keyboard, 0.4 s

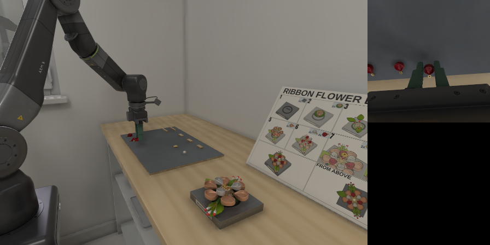R -192 299 861, 0 100 0, 47 0 -88, 20. Base. Camera 346, 0 27 96, 100 1 0

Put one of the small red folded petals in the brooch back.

> d28 r32 s33 q2 x2
